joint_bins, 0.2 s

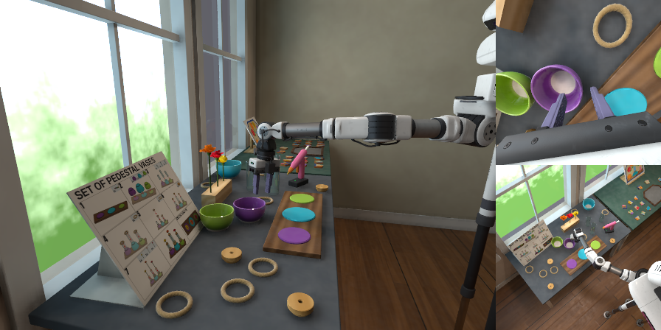R joints -46 94 101 51 86 81 24, 890 260 883, 6 9 -99, -48 -87 -11, 45. Torso joints 639. Base. Camera 460 1201 1255, 45 -86 -26, -89 -46 0

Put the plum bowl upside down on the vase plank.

128 121 131 127 131 121 128 104 128 128 128 128
